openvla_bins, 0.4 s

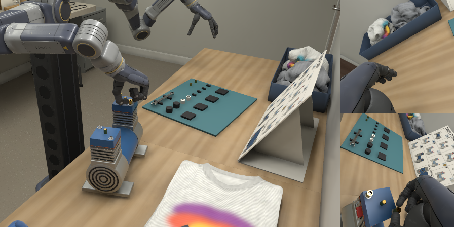R -108 -25 957, -5 87 49, 81 -25 53, 4, tips 18 33 106, 18 60 108, 7 44 70, -10 41 62, -22 40 56. L 148 -370 1606, -5 87 49, -99 -11 11, 96, tips 15 12 123, 21 -106 124, 4 -106 125, -13 -107 122, -28 -104 102. Base. Camera 1425, 5 -87 -49

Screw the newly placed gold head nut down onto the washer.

128 128 128 128 128 128 4 119 130 128 136 125 128 128 128 128 128 128 128 128 128 128 128 128 128 128 128 128 255 128 128 128 128 128 128 128 128 128 128 128 128 128 128 128 128 128 128
